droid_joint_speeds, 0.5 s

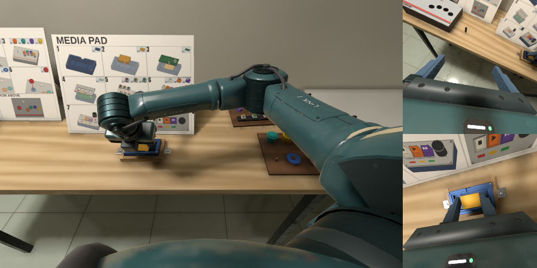R joints 78 21 -89 96 -126 91 106, 517 -67 35, 39 -16 -91, -49 -87 -6, 43. L joints -4 56 36 132 -109 84 7, 415 377 208, 74 -19 -64, -25 -97 -1, 110. Torso joints 325. Base. Head -29 45. Camera 100 -39 455, 62 -34 -71, -48 -88 0

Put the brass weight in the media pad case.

[0.01, 0.04, -0.01, 0.03, -0.01, 0.01, -0.01, 0.71, 0.00, 0.00, 0.00, 0.00, 0.00, 0.00, 0.00, 0.00, 0.000, 0.000, 0.000, 0.000, 0.00, 0.00]
